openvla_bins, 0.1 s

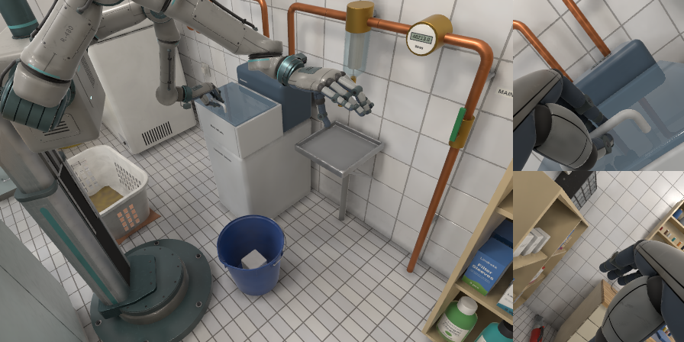R 186 -119 691, 52 83 18, 53 -15 -83, 93, tips 15 -10 122, 21 103 119, 4 105 123, -13 105 119, -28 102 98. L -153 -281 1363, 54 42 73, -62 78 1, 2, tips 15 -39 121, 21 -59 122, 4 -53 123, -13 -54 120, -27 -57 107. Camera 1366, -10 -75 -65

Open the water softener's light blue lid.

128 128 128 128 128 128 255 128 128 128 128 128 128 128 128 128 128 128 128 128 128 128 128 128 128 128 128 128 0 129 126 126 128 130 127 128 129 128 128 130 127 128 128 128
